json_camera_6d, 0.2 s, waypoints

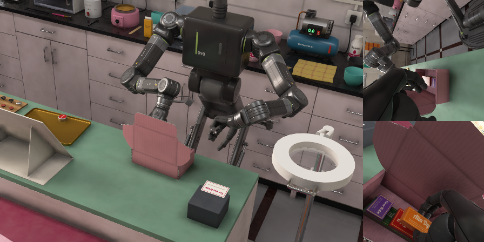R -96 81 1912, -6 83 55, -47 46 -75, 25, tips 15 24 124, 24 64 125, 6 64 125, -10 42 56, -22 42 51. L 130 80 1762, -55 80 24, 35 48 -80, 54, tips 15 -12 124, 24 -81 125, 6 -82 125, -10 -40 66, -21 -39 60. Camera 2005, 5 -84 -54
{"right": {"position": [-0.096, 0.081, 1.912], "rotation": [0.881, 0.301, -0.365, -0.469, 0.462, -0.753], "gripper": 0.025, "thumb": [0.015, 0.024, 0.124], "index": [0.024, 0.064, 0.125], "middle": [0.006, 0.064, 0.125], "ring": [-0.010, 0.042, 0.056], "little": [-0.022, 0.042, 0.051]}, "left": {"position": [0.130, 0.080, 1.762], "rotation": [0.760, 0.353, 0.546, 0.352, 0.483, -0.802], "gripper": 0.054, "thumb": [0.015, -0.012, 0.124], "index": [0.024, -0.081, 0.125], "middle": [0.006, -0.082, 0.125], "ring": [-0.010, -0.040, 0.066], "little": [-0.021, -0.039, 0.060]}}

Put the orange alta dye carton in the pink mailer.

{"right": {"position": [-0.098, 0.111, 1.926], "rotation": [0.881, 0.298, -0.368, -0.470, 0.459, -0.754], "gripper": 0.011, "thumb": [0.016, 0.029, 0.123], "index": [0.023, 0.061, 0.125], "middle": [0.006, 0.061, 0.125], "ring": [-0.010, 0.042, 0.056], "little": [-0.021, 0.042, 0.051]}, "left": {"position": [0.129, 0.079, 1.762], "rotation": [0.760, 0.352, 0.547, 0.355, 0.479, -0.802], "gripper": 0.054, "thumb": [0.015, -0.011, 0.125], "index": [0.024, -0.082, 0.125], "middle": [0.006, -0.081, 0.125], "ring": [-0.010, -0.040, 0.066], "little": [-0.021, -0.038, 0.060]}}
